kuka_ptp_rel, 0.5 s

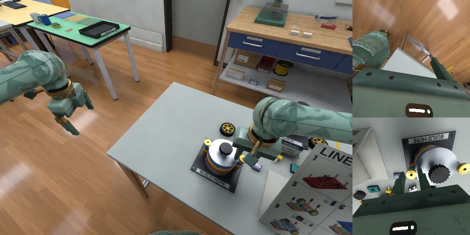R joints 75 57 -85 129 106 -106 -50, 355 -220 110, -1 0 -100, 40 92 -1, 32. L joints 73 58 -67 97 115 -113 -20, 490 341 149, 1 0 -100, 100 -6 1, 110. Torso joints 336. Base. Head 0 50. Camera 144 0 568, 64 0 -77, 0 -100 0

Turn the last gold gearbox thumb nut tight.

R: PTP_REL {A1 -1.25, A2 0.26, A3 1.29, A4 0.24, A5 -0.25, A6 -0.34, A7 -16.75}
R: GRIP(0.4)
L: PTP_REL {A1 0.03, A2 -0.01, A3 -0.02, A4 0.07, A5 0.02, A6 -0.04, A7 0.09}
